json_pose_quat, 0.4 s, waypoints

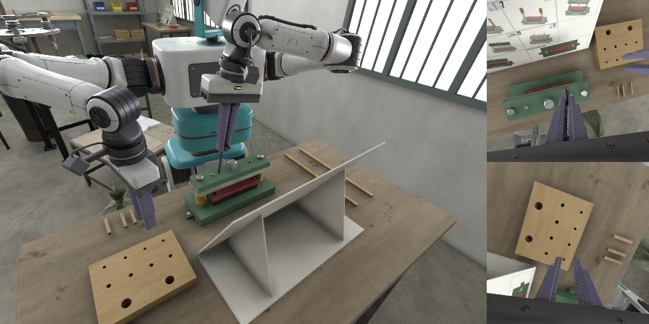R 411 -294 113, 0 1 -100, -94 -33 0, 25. L 348 -85 217, 0 -16 -99, 7 -98 16, 4. Base. Camera 836 -284 539, -72 38 -58, 44 90 4
{"right": {"position": [0.411, -0.294, 0.113], "rotation": [0.005, -0.815, 0.580, 0.003], "gripper": 0.025}, "left": {"position": [0.348, -0.085, 0.217], "rotation": [0.080, 0.996, 0.034, -0.002], "gripper": 0.004}, "base": [0.000, 0.000, 0.000]}

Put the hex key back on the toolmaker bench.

{"right": {"position": [0.416, -0.228, 0.133], "rotation": [0.042, -0.971, 0.236, 0.010]}, "left": {"position": [0.372, -0.059, 0.203], "rotation": [0.148, 0.878, 0.448, -0.072], "gripper": 0.000}}
